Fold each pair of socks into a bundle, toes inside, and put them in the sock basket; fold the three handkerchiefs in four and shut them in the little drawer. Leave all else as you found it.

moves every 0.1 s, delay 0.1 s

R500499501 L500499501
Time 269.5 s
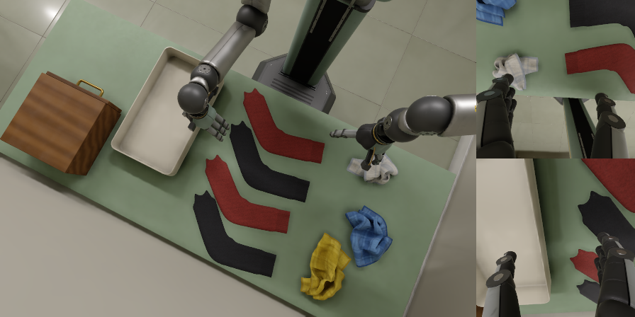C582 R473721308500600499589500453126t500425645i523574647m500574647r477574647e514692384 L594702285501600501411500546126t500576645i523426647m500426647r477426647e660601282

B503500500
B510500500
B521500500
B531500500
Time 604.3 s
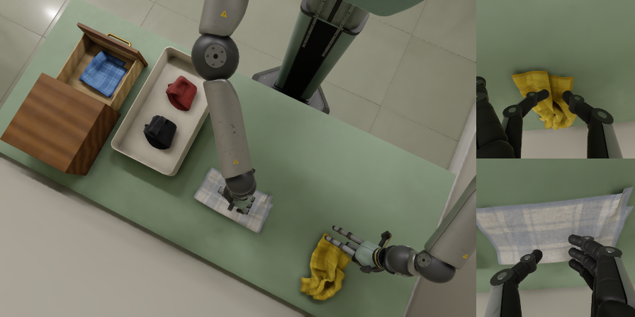C582 R499738242490598480588500452042t500469645i523529647m500529647r477529647e491631320 L598736196482597486569502428020t500520645i523397629m500482647r477397629e642633266

Re491509499 Le505511498
Re492509499 Le505512498
Re493510498 Le504513498
Re494510498 Le504513498
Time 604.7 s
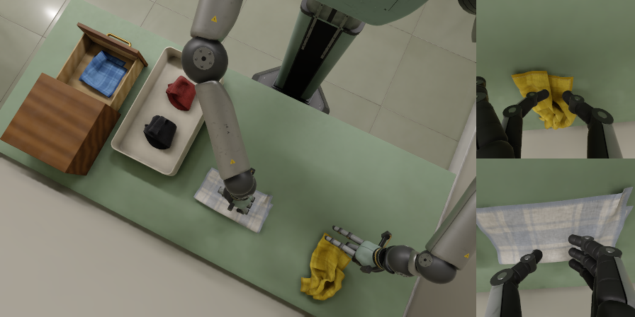C582 R499738242490597480588500452042t500469645i523529647m500529647r477529647e485634320 L599736196482597485569502428020t500520645i523397629m500482647r477397629e647638266

Re496509498 Le503512498
Re497510499 Le501512498
Re498509499 Le501510498
R500500502e500507498 Le500509498
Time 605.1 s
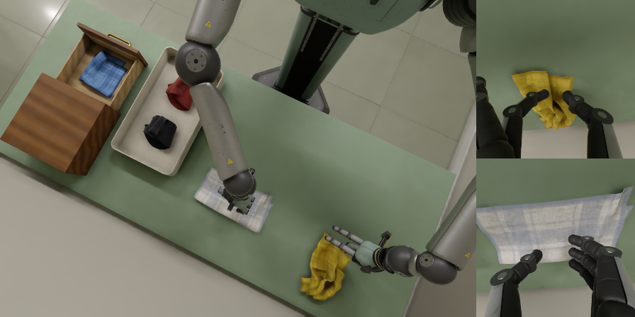C582 R499738242490597480588500452042t500469645i523529647m500529647r477529647e481638320 L599736196482597486569502428020t500520645i523397629m500482647r477397629e650644266

Re501506498 Le499508498
hold
Re502504499 Le497504498
hold
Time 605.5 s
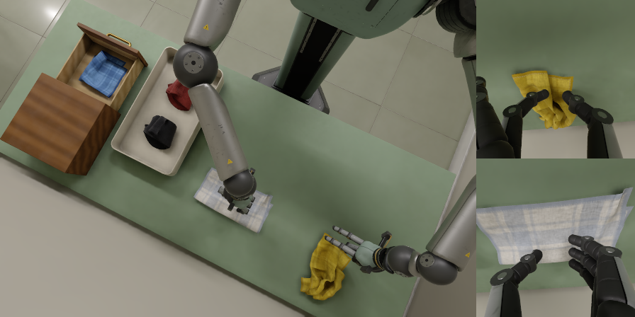C582 R499738242490598480588500452042t500469645i523529647m500529647r477529647e479640320 L599736196482597486569502428020t500520645i523397629m500482647r477397629e651646266

L500500502
hold
hold
hold
R500502501501500500500
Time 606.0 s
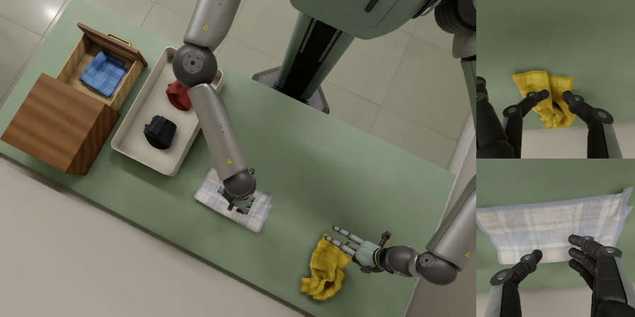C582 R499738242490598480588500452042t500469645i523529647m500529647r477529647e479641320 L599736196482597486569502428020t500520645i523397629m500482647r477397629e651647266

R499505501503500499500
R499507500504500498500
R500509500505500497500
R499511500506500497500
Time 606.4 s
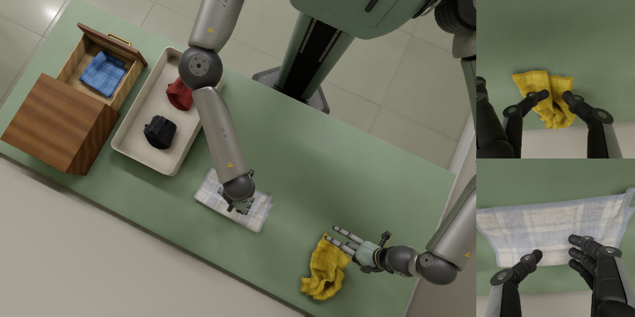C582 R499740242491598484588500452042t500469645i523529647m500529647r477529647e483642318 L599736196482597486569502428020t500520645i523397629m500482647r477397629e651647266

R499513502506500497500
R500518507506501497500e547510491
R500514506505501497500e551509493
R499499496e544506496
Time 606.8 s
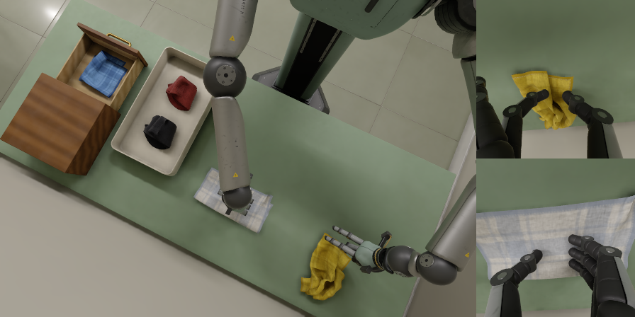C582 R499747242497600494588500452042t500469645i523528645m500529647r477529647e497645315 L599736196482597486569502428020t500520645i523397629m500482647r477397629e651647266

R501499493501499499500e523504499
R499502500502499499500i500501501e502498499
R497502507e497499500
Re499501500
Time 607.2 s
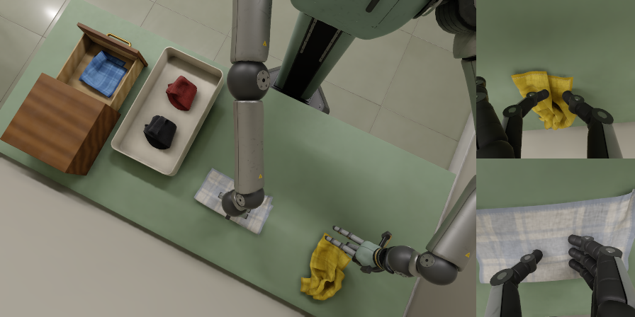C582 R499747240499600498588499453042t500469645i523529646m500529646r477529647e508645313 L599736196482597486569502428020t500520645i523397629m500482647r477397629e651647266

hold
hold
Rt500502500i500498500m500498500r500498500
Rt500505500i500496500m500495500r500495500
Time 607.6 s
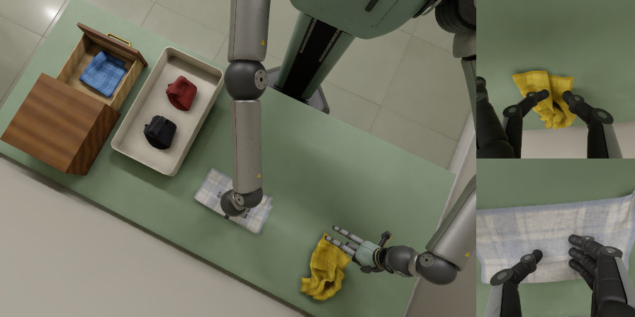C582 R499747240500600498588499453042t500469645i523529646m500529646r477529647e507644313 L599736196482597486569502428020t500520645i523397629m500482647r477397629e651647266

hold
Rt500505500i500496500m500495500r500495500
Rt500505500i500496501m500495500r500495500
Rt500505500i500496501r500495500
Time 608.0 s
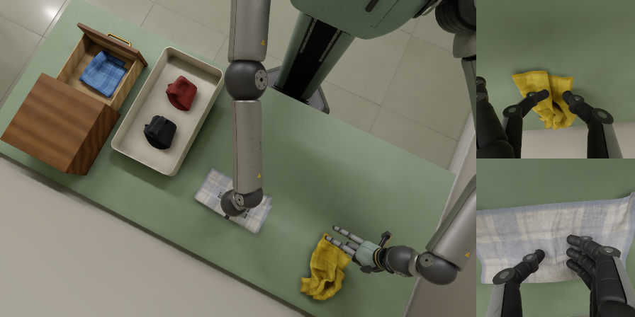C582 R499747240500600498588499453034t500474645i523526646m500525646r477524647e507644313 L599736196482597486569502428020t500520645i523397629m500482647r477397629e651647266

Rt500505500i500496501m500496500r500495500
Rt500505500i500496500m500496500r500495500
Rt500505500i500496500m500496500r500495500
Rt500505500i500496500m500496500r500495500
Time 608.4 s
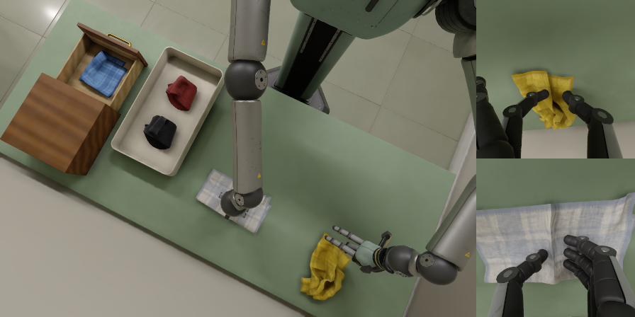C582 R499747240500600498588499453024t500479645i523521646m500520646r477518647e507644313 L599736196482597486569502428020t500520645i523397629m500482647r477397629e651647266

Rt500505500i500496501m500496500r500495500
Rt500505500i500497501m500496500r500495500
Rt500505500i500497501m500496500r500496500
Rt500504500i500496500m500496500
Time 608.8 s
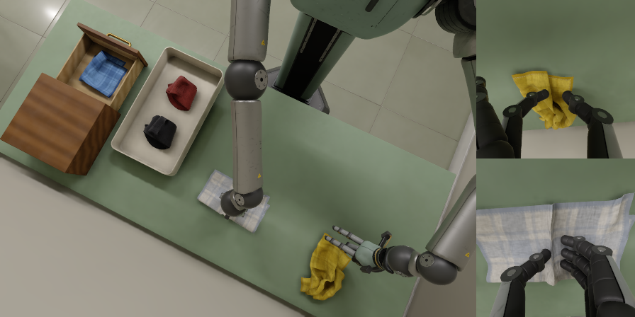C582 R499747240500600498588499453014t500484645i523517646m500516646r477513647e507644313 L599736196482597486569502428020t500520645i523397629m500482647r477397629e651647266

Ri500496500m500496500
Ri500496500m500496500
Ri500499501m500499500
Rt500511495i500497499m500495498r500494498
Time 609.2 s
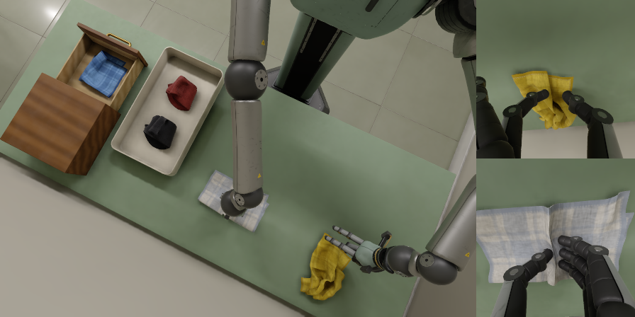C582 R499747240499600498588499453008t500487645i523512646m500513647r477510647e507644313 L599736196482597486569502428020t500520645i523397629m500482647r477397629e651647266

Rt500519491i500493497m500490496r500489496
R499502505t500518491i500492497
Rt500512494i500495498m500492497r500494497
Rt500509496i500498500m500492498r500498499
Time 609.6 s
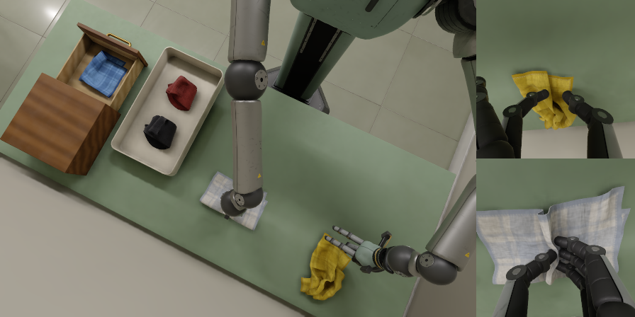C582 R499748240499600498588500453001t500494642i523506644m500512646r477503644e507644313 L599736196482597486569502428020t500520645i523397629m500482647r477397629e651647266

Rt500506497i500501500m500493498
Rt500505499i500502501m500494499r500501501
Rt500504499i500502501m500495499
Rt500503499i500502501r500501501
Rt500502499
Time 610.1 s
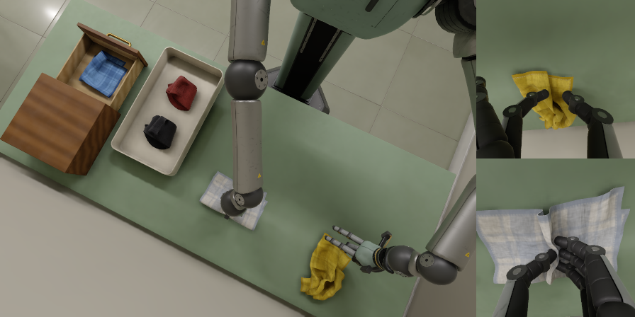C582 R499747240499600498588500453001t500493643i523508645m500512646r477504645e507644313 L599736196482597486569502428020t500520645i523397629m500482647r477397629e651647266

Rt500501500i500502501m500497500r500501501
Rt500499501i500502501r500502501
Ri500502501m500498500
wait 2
Rt500507496m500493497
Rt500512493m500486494
hold
Rm500486494
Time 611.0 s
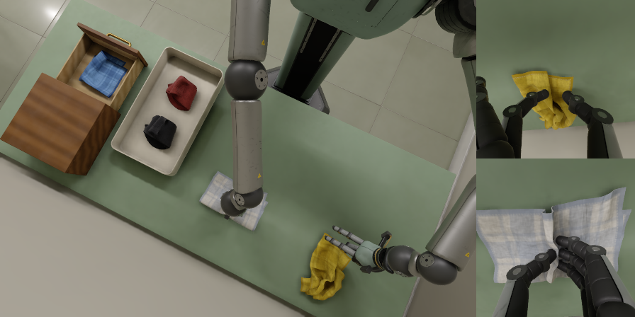C582 R499747240499600498588500453000t500493643i523510646m500511646r477506646e507644313 L599736196482597486569502428020t500520645i523397629m500482647r477397629e651647266

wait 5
R500501505
R500498505
R500495505e502496501 Le495497499
R499490505e503493501 L499499502e494494499
R500486505e503490501 L499500502e493493499
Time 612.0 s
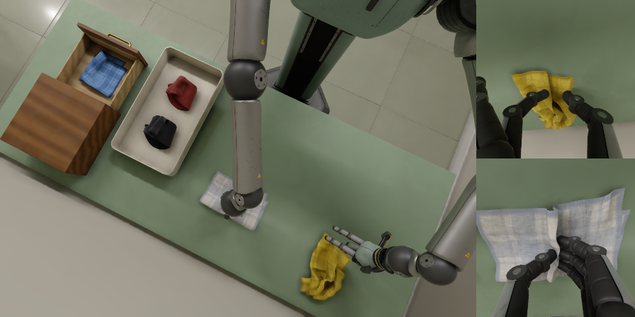C582 R499746240499600498588500453000t500494643i523511646m500511646r477507646e507643313 L599736196482597486569502428020t500520645i523397629m500482647r477397629e651646266

R500484505e502487500 Le491492499
R500481504e503484500 Le490490500
R499480504e503483501 Le489490500
R500479505e503483501 Le489490500
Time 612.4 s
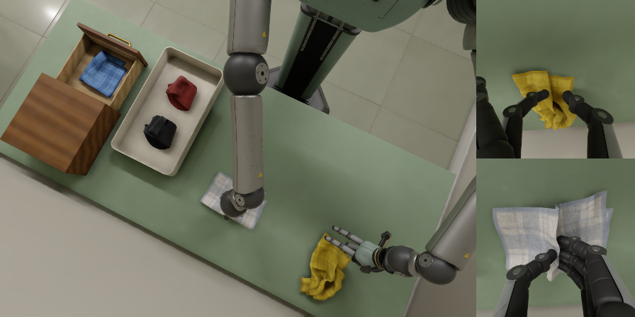C582 R499739240499600498588500452000t500494643i523511646m500511646r477507646e507636313 L598736196482597486569502428020t500520645i523397629m500482647r477397629e649642266

R500478504500500500500e502481500 Le488489500
R499478504e502481500 Le487489499
R500478504e503482500 Le487489500
R500479504e503484501 Le486489500
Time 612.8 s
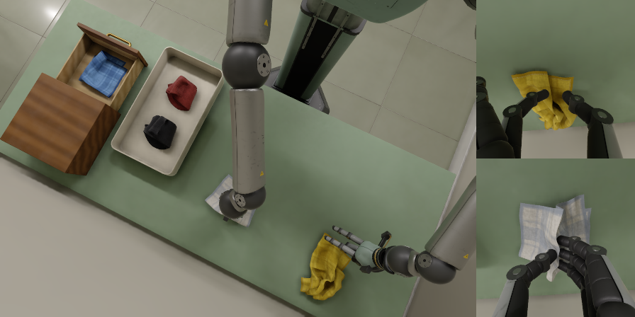C582 R499730241499600498588500452000t500494643i523511646m500511646r477507646e507627313 L598737196482597486569502428020t500520645i523397629m500482647r477397629e645637266

R500482505e503485501 Le486490500
R500484505e502487501 L500498502e487492500
R499486504e502490500 Le489494500
R499488504e502493500 Le490495499
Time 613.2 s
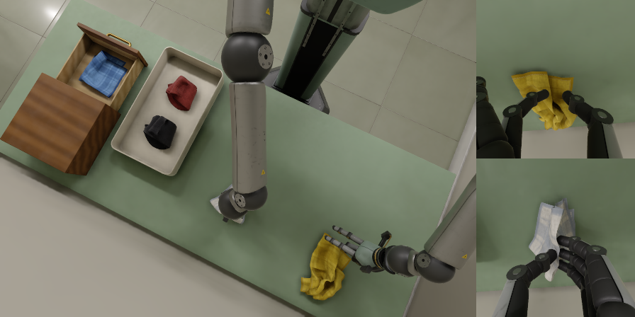C582 R499723241499600498588500452000t500494643i523511646m500511646r477507646e507620313 L599737196482597486569502428020t500520645i523397629m500482647r477397629e641633267

R500492504e503496500
R500496504e503500501 L500497501
R500497504e502501500
Re502502500
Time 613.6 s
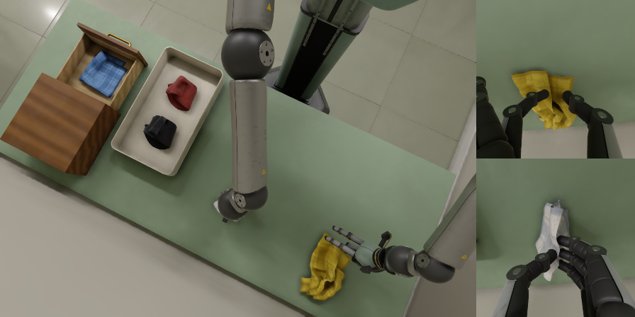C582 R499721241499600498588500452000t500494643i523511646m500511646r477507646e507617313 L599736196482597486569502428020t500520645i523397629m500482647r477397629e639631267

hold
hold
hold
R498495506499501500500
R498491508499501501500
